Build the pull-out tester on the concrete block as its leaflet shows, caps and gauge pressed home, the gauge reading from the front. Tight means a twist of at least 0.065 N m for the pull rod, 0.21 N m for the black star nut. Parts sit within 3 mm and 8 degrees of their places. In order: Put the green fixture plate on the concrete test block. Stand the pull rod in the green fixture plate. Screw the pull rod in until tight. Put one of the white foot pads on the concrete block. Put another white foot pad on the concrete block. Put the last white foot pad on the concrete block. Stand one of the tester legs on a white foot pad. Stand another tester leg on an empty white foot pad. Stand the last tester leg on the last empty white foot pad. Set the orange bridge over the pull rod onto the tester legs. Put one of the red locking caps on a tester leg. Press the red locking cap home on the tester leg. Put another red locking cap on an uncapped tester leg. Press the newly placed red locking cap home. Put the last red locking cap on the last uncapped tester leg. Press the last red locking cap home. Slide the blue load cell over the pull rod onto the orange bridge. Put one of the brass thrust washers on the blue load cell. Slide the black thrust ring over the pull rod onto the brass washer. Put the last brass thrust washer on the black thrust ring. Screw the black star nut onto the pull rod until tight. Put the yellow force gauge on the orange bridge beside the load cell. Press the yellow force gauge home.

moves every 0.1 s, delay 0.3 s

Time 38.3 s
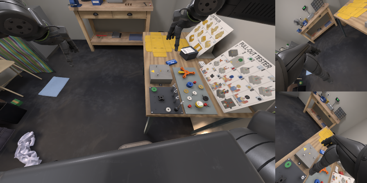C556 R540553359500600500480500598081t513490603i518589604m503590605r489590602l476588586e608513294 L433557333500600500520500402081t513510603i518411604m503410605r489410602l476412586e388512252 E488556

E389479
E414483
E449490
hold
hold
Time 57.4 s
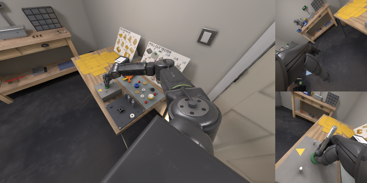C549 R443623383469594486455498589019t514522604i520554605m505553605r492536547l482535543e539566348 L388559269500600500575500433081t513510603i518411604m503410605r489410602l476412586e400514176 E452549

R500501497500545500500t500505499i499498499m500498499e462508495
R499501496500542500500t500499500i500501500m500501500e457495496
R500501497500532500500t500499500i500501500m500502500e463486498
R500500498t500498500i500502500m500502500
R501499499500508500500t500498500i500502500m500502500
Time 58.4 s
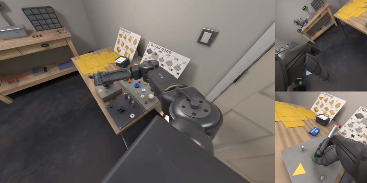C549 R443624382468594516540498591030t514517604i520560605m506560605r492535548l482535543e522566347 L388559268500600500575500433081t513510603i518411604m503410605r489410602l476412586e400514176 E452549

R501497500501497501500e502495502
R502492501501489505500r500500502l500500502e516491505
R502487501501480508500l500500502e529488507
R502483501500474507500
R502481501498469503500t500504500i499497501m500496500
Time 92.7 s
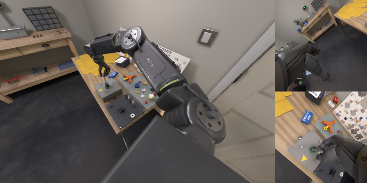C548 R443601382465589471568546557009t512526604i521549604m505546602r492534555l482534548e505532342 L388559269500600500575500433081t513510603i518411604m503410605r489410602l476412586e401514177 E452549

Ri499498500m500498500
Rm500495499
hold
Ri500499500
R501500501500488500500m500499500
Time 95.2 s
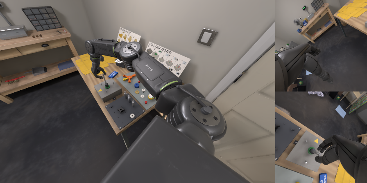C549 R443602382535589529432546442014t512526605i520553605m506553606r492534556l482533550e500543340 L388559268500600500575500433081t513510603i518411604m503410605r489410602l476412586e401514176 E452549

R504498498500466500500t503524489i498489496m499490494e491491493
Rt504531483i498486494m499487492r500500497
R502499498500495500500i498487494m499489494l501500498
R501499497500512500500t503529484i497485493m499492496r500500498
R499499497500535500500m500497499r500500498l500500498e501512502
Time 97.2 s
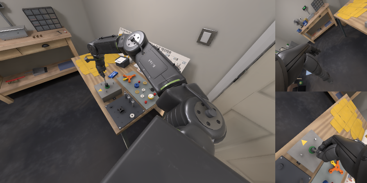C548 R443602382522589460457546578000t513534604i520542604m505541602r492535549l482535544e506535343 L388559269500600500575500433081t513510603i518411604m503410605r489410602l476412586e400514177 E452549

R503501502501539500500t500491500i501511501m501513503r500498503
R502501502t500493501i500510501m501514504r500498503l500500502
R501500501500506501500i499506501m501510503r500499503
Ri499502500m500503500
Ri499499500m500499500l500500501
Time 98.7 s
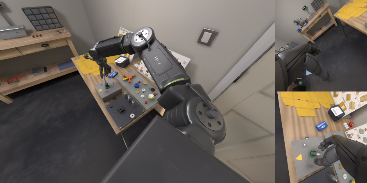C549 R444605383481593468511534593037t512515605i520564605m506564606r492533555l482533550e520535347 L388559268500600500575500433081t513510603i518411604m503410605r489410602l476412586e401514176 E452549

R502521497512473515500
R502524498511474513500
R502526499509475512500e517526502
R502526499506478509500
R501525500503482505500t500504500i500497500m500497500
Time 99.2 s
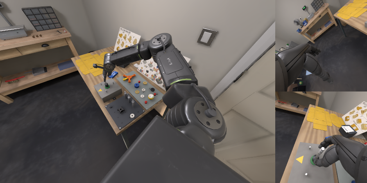C549 R443612383468592478467510594038t512514605i520565605m506565606r492533555l482533550e534542350 L388559268500600500575500433081t513510603i518411604m503410605r489410602l476412586e400514176 E452549

R501523501501485502500t500507500i500495500m500494500
R500521501501487501500i500495500
R500514501t500506500i500495500m500494500
R500507500t500505500i500494500m500494500
R501502499500498500500t500500499i500494500m500494500
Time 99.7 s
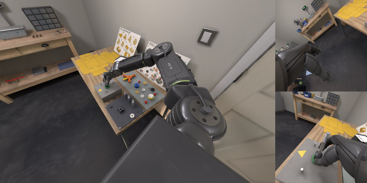C549 R443622383467591474440501580030t512519605i520561605m506561606r492533555l482533550e534550350 L388559268500600500575500433081t513510603i518411604m503410605r489410602l476412586e400514176 E452549

R501500499500501500500i500494500m500494500
R501501498500508500500t500502499i500498499m500498499
R502500497500517500500t501516497i499494498m499494497r500501499l501500499e499495500 Le500499501
R502500496500524500500t503528491i498489496m499489494r500500498l501500498
R502499496500529500500t504535485i498484494m499483492r500500497
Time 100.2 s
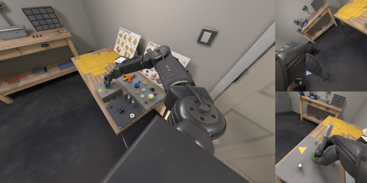C549 R443625383467591473437500577022t513519604i520554606m506554606r492533555l482533550e534551350 L388559268500600500575500433081t513510603i518411604m503410605r489410602l476412586e400514176 E452549

R501499498500533501500t505532486i497483493m499482491l501500498
R501499498501536501500r500500498l500500498
R501498498501537501500t509530486i497483493m498480490r500500498l500500498e485508499
R501499498501537501500r500500498l500500498
R501499498501536500500
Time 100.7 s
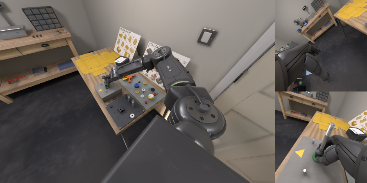C549 R443625382460591486469501595018t509525604i520554605m506556606r492533552l483533547e535554350 L388559268500600500575500433081t513510603i518411604m503410605r489410602l476412586e400514176 E452549

R501499498500536500500t512529487i496482493m504483492r500500498l500501498
R501499498500532500500t508518494i497489496m505490496r500500499l500500499e470503495
R500499498500522500500t502503500i499498500m501500500r500500501l500500501
R499499499t501499500i500501500m498502500
Rt502498500i500502500m497503500
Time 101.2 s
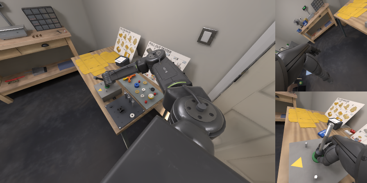C549 R444624382459591509521500598015t506526603i521554605m501552605r492533549l482534545e526556349 L388558269500600500575500433081t513510603i518411604m503410605r489410602l476412586e400514177 E452549

Rt502498500m498504500
R500500500t502498500i500502500m499504500
Rt504492501i500507500m501508500r500500502l500500501
Rt507488501i499509500m502509500r500501503
Rt506491501m504507500l500500502
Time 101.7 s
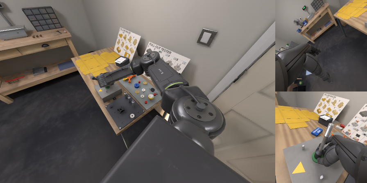C549 R444626382460591515534500594021t505522603i521556605m499555605r492533551l482533546e523557348 L388560268500600500575500433081t513510603i518411604m503410605r489410602l476412586e401514176 E452549

Rt503497501m504504501r500500503l500500502
Rm503502500
Rm502501500l501500502
hold
hold
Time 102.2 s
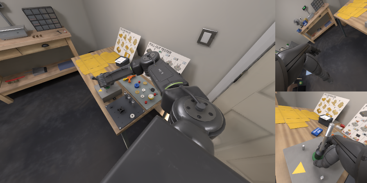C549 R443626382460591515534500594041t512512605i520566605m503565605r492534554l482533548e523557348 L388560268500600500575500433081t513510603i518411604m503410605r489410602l476412586e401514176 E452549

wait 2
R501488499
R503477499500499500500t500499500i500501500m500502500
R514470497500496498500
R527472494500491496500e532480506
R543482491500486492500
R555494488500482490500
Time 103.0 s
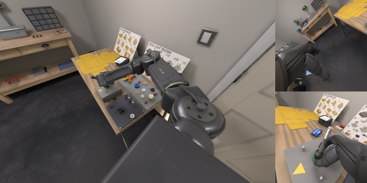C549 R444621382460591515534500594041t512513605i520566605m505567605r492533555l483533550e525555349 L388560268500600500575500433081t513510603i518411604m503410605r489410602l476412586e401514176 E452549

R562502487500480489500
R564505486501479488500e563495493
R564507486501478488500
R564507485501478488500
R564507485500478488500
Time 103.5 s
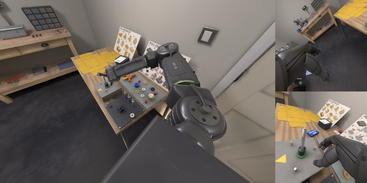C549 R464615378469595507512496599042t512512605i520566605m505568605r492533555l483533550e549548349 L388557268500600500575500433081t513510603i518411604m503410605r489410602l476412586e401513176 E452549

R564506485500479488500
R563506485500479488500
R562507485500479488500
R558512486501479489500
R551517488501481490500
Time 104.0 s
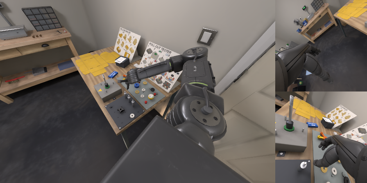C549 R491619372485599501479495598042t512512605i520566605m505568605r492533555l483533550e576550339 L388559269500600500575500433081t513510603i518411604m503410605r489410602l476412586e400514176 E452549

R537525491500486492500
R524532494
R511532497
R504528498
R501517498
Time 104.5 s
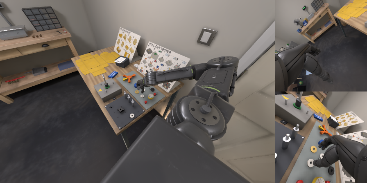C549 R513626368499600500454499589042t512512605i520566605m505568605r492533555l483533550e591552328 L388559269500600500575500433081t513510603i518411604m503410605r489410602l476412586e400514177 E452549

R501508498
hold
hold
hold
hold
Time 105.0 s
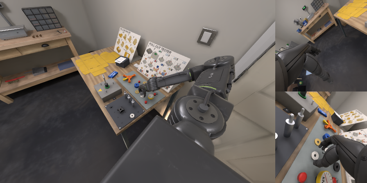C549 R515635367500600500453500588042t512512605i520566605m505568605r492533555l483533550e589552330 L388559269500600500575500433081t513510603i518411604m503410605r489410602l476412586e400514176 E452549

hold
hold
R499499499
hold
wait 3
R501507500501500501500
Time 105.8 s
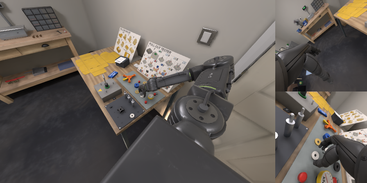C549 R514635367500600500453500588042t512512605i520566605m505568605r492533555l483533550e588552330 L388559269500600500575500433081t513510603i518411604m503410605r489410602l476412586e400514177 E452549

R501514501t500503500i500497500m500497500
R501518501t500505500i500495500m500495500
R500515500t500506500i500495500
Rt500505500i500494500m500495500
Rt500505500i500495500m500495500
R501500499t500505500i500494500m500495500
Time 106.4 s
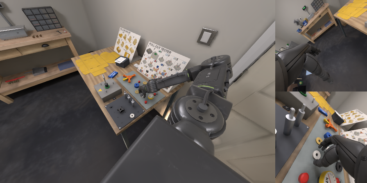C549 R514640368499600500453499588036t512515605i520563605m505564605r492533555l483533550e586553332 L388559269500600500575500433081t513510603i518411604m503410605r489410602l476412586e400514177 E452549

Rt501506500i500494500m500495500
Rt501502499i499499500m500495500
Rt500503499i499498499m501500500
Rt501510498i499495499m500498499
Rt501518496i499492498m500495498r500500498l500500498
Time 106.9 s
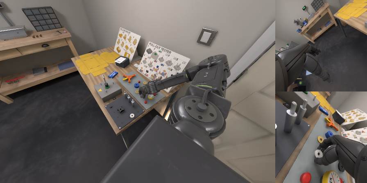C549 R515641368499600500453500588025t512519605i521556606m505557605r492533555l483533550e585553333 L388559269500600500575500433081t513510603i518411604m503410605r489410602l476412586e400514177 E452549

Rt502522494i499490497m500492497
Rr500500497l500500498
R500496500i498489497l500500498
R500489500r500500498
R500476499m499492497r500500498l500500498
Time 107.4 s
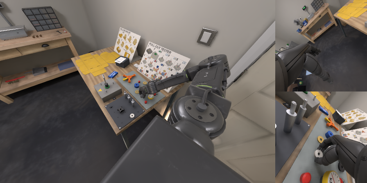C549 R515641368499600500453500588023t512521605i520556605m505557605r492533554l482533548e585553333 L388559269500600500575500433081t513510603i518411604m503410605r489410602l476412586e400514177 E452549

R500462498
R495451500500501500500i499489497r500500498l500501498
R485444502500503500500
R471448506500506500500r500501498l500501498
R456457509500509500500
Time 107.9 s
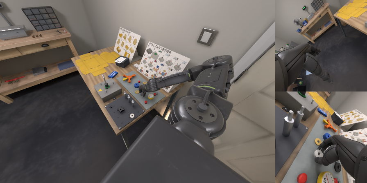C549 R515633368499600500453499588023t512521605i520556606m505557605r492533551l482533545e590552328 L388559269500600500575500433081t513510603i518411604m503410605r489410602l476412586e400514176 E452549

R445466512500511500500
R439470514500513500500
R437472514500513500500r499501499l500501499
R437473513501513500500
R437473513501513500500
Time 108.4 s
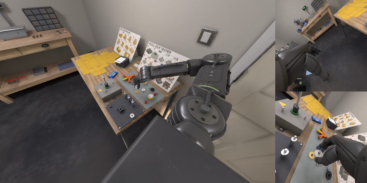C549 R499614372499600500463500593023t512521605i521556606m505557605r492534548l482535543e578550338 L388559269500600500575500433081t513510603i518411604m503410605r489410602l476412586e400514177 E452549

R438474513501513500500e428484520
R437474513500513500500e425476514
R437473513500512501500r500501499e425465506
R438472514501512501500e424462498
R439472514501513500500e421464490
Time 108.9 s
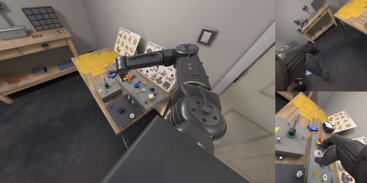C549 R472603378500600500482500598023t512521605i521556606m505557605r491535547l482536543e549545349 L388559269500600500575500433081t513510603i518411604m503410605r489410602l476412586e400514176 E452549

R439472515501513500500e420471483
R439473515501513500500e418478475
R444482513502512501500e425495474
R453498510502510501500e437511475
R468518507501507501500e453522481
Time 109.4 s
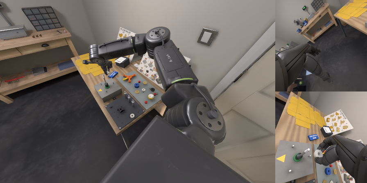C549 R446592384501600499501501600023t512521605i521556606m505557605r492536547l482536542e516531345 L388559268500600500575500433081t513510603i518411604m503410605r489410602l476412586e401514176 E452549

R483533504
R495542502
R500545501
R502546500
R502545500
